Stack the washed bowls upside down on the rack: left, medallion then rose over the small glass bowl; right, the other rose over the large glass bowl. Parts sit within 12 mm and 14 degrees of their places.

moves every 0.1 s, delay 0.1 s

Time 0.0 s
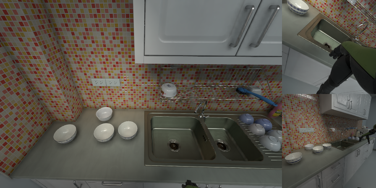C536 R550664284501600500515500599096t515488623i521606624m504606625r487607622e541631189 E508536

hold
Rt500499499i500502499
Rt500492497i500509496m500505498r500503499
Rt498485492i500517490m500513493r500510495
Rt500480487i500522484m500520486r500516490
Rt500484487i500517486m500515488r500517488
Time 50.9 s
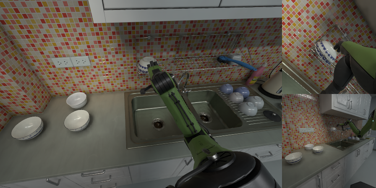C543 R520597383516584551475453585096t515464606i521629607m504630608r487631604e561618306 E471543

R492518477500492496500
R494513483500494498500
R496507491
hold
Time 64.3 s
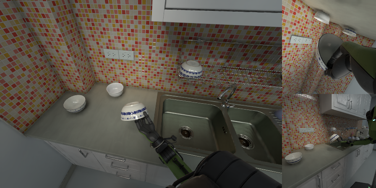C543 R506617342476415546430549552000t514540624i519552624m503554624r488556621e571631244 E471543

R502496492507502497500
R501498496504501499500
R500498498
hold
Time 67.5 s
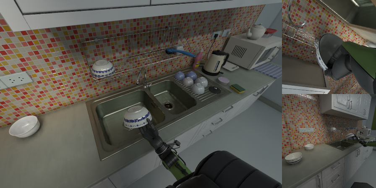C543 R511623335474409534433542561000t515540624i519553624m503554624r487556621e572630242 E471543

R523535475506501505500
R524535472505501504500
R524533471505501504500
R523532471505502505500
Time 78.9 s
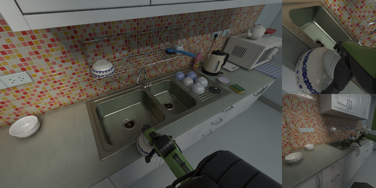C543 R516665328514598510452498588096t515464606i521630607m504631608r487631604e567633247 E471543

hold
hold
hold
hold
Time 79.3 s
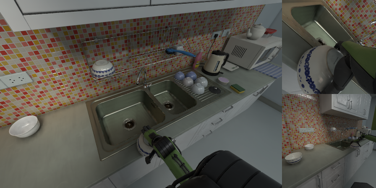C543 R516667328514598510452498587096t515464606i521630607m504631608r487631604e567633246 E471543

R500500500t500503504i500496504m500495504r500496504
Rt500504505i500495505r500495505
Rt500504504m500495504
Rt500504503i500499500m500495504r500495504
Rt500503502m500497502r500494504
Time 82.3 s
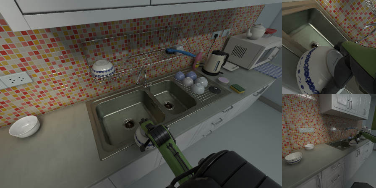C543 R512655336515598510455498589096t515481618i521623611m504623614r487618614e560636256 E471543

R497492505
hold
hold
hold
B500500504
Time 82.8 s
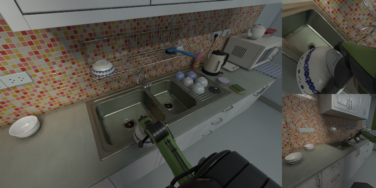C543 R511653337515598509456498590096t515481618i521623611m504623614r487618614e557636260 E471543

B500500517
B500500536
Rt501523507i499485507 B500500552
R498499500 B500500561
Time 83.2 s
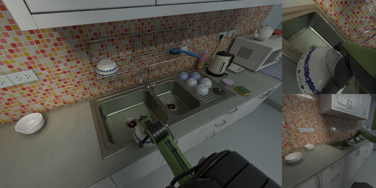C543 R511653337515598509456498590096t515481618i521623611m504623614r487618614e557636260 E471543

B500500563
B500500559
B500500548
B500500532
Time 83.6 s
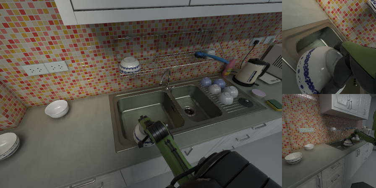C543 R511653337515598509456498590096t516481618i521623612m504622614r487617614e557636260 E471543

B500500514
R501499499t498523507m501488504
hold
hold
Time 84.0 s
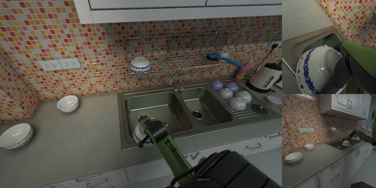C543 R511653337515598509456498590096t516480618i521623612m504623615r487617614e557636260 E471543

hold
hold
R499493506502500500500
R497485513504500501500
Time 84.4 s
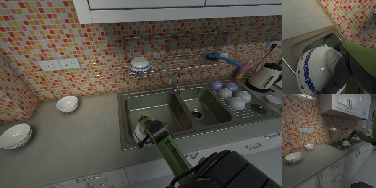C543 R511653337515598509456498590096t515480618i521623612m504623615r487617614e557636260 E471543

R495477522506501501500
R494470528507502502500
R494464531508502502500
R494462530509502502500t500522506i499486505r500497502
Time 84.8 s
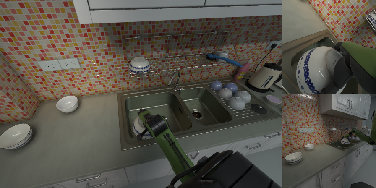C543 R509644346513598517457490590096t515480618i521623612m504623615r487617614e555636269 E471543

R495460529509502502500
R497459528509502502500
R498457526510502502500r500502499
R498457524510502502500t499524507i499485507m501486504r501497502
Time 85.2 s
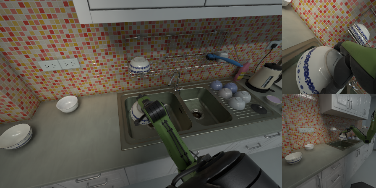C543 R507628359511595529460478589096t516480618i521623612m504622615r487617615e552633284 E471543

R499455523509502503500
R500456522508503503500
R501456522508503503500t500525507r500501499
R503457524507504503500
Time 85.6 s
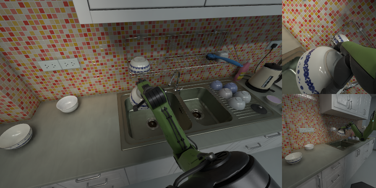C543 R506609370509591541465465587096t515480618i522622613m504621616r487616616e548627297 E471543

R504459528505505503500
R505462533503506503500t500526507r500498501
R506467537501507503500r500496502
R506470539499507503500
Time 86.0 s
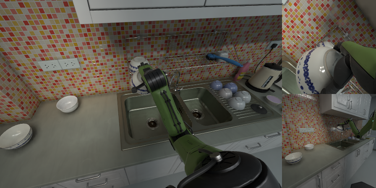C543 R508592383508588547473457586096t515480618i522622613m504622616r487617615e544618311 E471543

R504473542496506502500r500499500
R502477545495504501500
R498483545494502500500
R495489543494499499500t499525507i498486506r501496502
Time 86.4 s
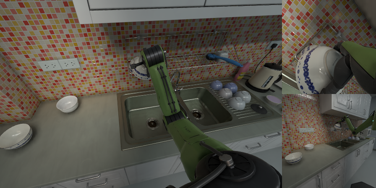C543 R509581401510591541482461590096t516480618i522622613m504622616r487617615e537604324 E471543

R494494537494498498500
R494497530495497498500
R494499523495497498500r501499501
R494501518495497498500
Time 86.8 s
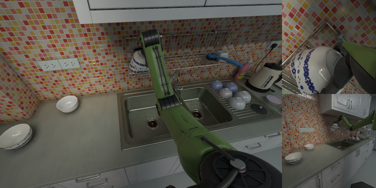C543 R508578417511594532480471594096t516480618i521622613m504622616r487616616e530591332 E471543

R495503515496498498500
R495503513496498499500i498487505m500487503r501500500
R496504510496498499500
R496504508497498499500
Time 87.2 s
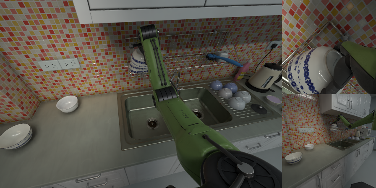C543 R506579424512596524476479595096t515480618i521622613m504622616r488617616e526582335 E471543

R497505506497498499500r500498500
R497504506497498499500
R497504505496499499500r500497501
R497504504496499499500r501494503
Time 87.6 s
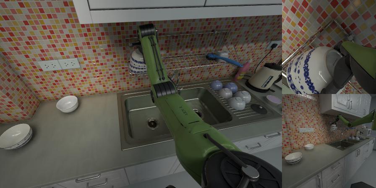C543 R504582427514597520473485595096t515480618i521623612m504622616r487617615e524578337 E471543

R497503504497498499500
R497503504497498499500r501496502
R497503504497498499500i499488505r500499500
R497504503497498499500
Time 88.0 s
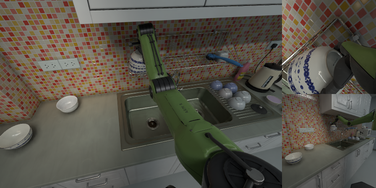C543 R503584429515598514471491595096t516480618i521622612m504622616r487616616e522573338 E471543

R497504503498499500500
R496503502497499500500t499524506r501495502
R496504501497498499500
R496506501497498499500
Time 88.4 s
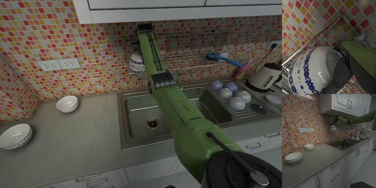C543 R502587430515598510469495595096t516480618i521623612m504622616r487616616e521568338 E471543

R497510500498499499500
R497510500498499500500t499525507r501494503
R498507500
R499500499500500500500
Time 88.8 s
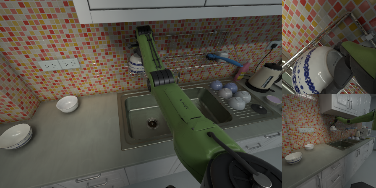C543 R501591431516598506466500594096t515480617i521622612m504622616r487616616e520565339 E471543

Rt499525507r501497501
hold
R500499500
hold
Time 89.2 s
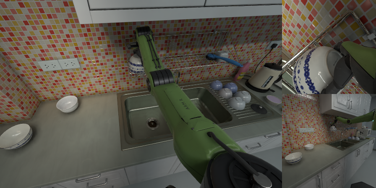C543 R500591431516598506466500594096t515480618i521622612m504622616r487616616e520566339 E471543

R500500499
R500502499r500495502
R500504499
R500504500
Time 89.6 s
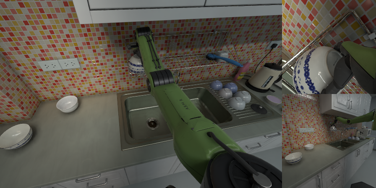C543 R500592431516598506466500594096t515480618i521622612m504622616r487616616e520566338 E471543

R499506500
R499508500500501500500
R500500501500500500500
R500499501
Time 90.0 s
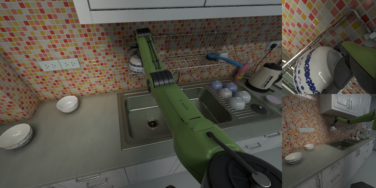C543 R500593431516598507467499594096t514480617i521622612m503622615r487616616e520567339 E471543

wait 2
Rt501525507i499490505r501495502
hold
R499501499t501520506i499492504m501490503r501496502
R499501499499500500500t500507503i500497501m500496501r500499501
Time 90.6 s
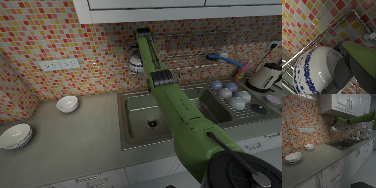C543 R500592431516598506466499594096t515480618i521622613m504621616r487616617e520566339 E471543

R499500499t500499499i500500499m500501499r500501499
R500493499t499497498i500502498m500502498r500502498
R501485498501501501500t498496498i500503497m500503497r500503497
R503482496503502501500t500496498m500504497r500505496
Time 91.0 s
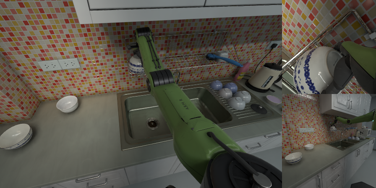C543 R500592431516599505466500594096t515478617i521624611m503623614r487617616e520565338 E471543

R504486495504502501500t501489493i500504498m500506495r501510492
R505489494504502501500t502490492i500503498
R505490492504503501500t501492493r501508493
R505492490505503501500t500496496i500501499
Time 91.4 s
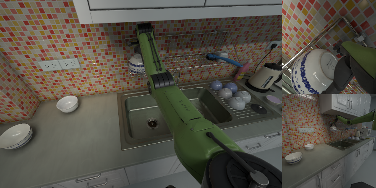C543 R502585429515598510469495595096t515468610i521628608m503629609r487626608e521570338 E471543

R505493488506503501500m501501499
R505494485507503502500r500501499
R505494482507503502500i500501500
R506495478507503502500
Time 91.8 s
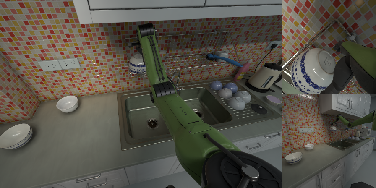C543 R504582424513597519474485595096t515464607i521629607m504630608r488630604e524580336 E471543

R507496474508504502500
R507497469509503503500
R507498465509502503500
R507504461509501502500
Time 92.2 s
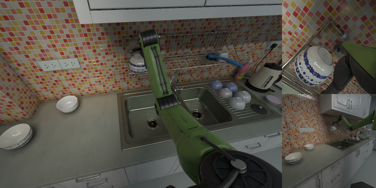C543 R506580414511594531479472594096t515464606i521630607m504631608r488631604e530593331 E471543

R506512458509500501500
R504518455508498501500
R501522454507496500500
R495527457505493498500
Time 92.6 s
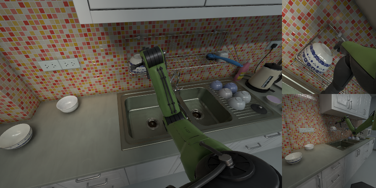C543 R509584396509589544480458589096t515464606i521630607m504631608r488631604e540609321 E471543

R490531461503490495500
R489530466501490495500
R491525470500492496500
R494518477500494498500
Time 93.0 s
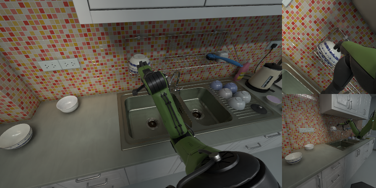C543 R506595379507586551467454583096t515464606i521630607m504631608r488631604e547622306 E471543

R496512484500496498500
R498507491500498499500
R498503497500499500500
hold
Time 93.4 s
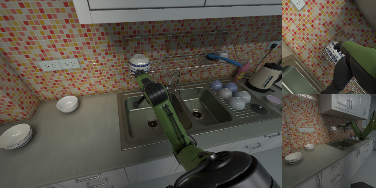C543 R505601372507585552460455580096t515464606i521630607m504631608r488631604e549626299 E471543

hold
hold
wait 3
R499500499
hold
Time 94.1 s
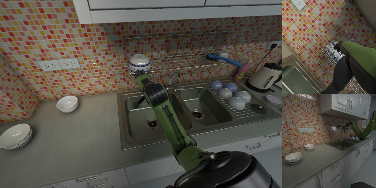C543 R504601372506585552460455580096t515464606i521630607m504631608r488631604e548627299 E471543

hold
hold
B500500502
B500500509
B500500521
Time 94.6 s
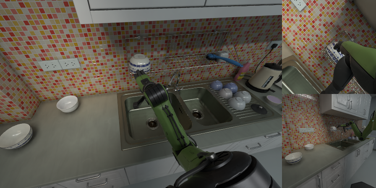C543 R504601372506586552460455580096t515464606i521630607m504631608r488631604e548627298 E471543

B500500533
B500500543
R498500500 B500500552
B500500561
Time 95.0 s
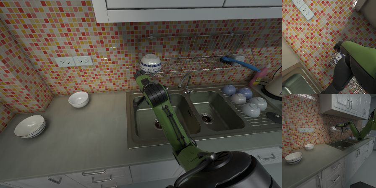C543 R504601372506586551460455580096t515464606i521630607m504631608r488631604e550627298 E471543

R499499500500500500500 B500500568
B500500573
R499500500 B500500577
B500500579
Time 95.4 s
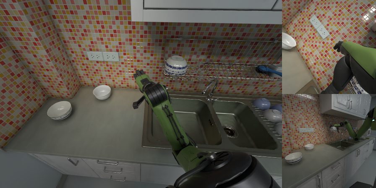C543 R504601372506586551460455580096t515464606i521630607m504631608r488631604e550627297 E471543

B500500580
B500500579
B500500575
B500500571
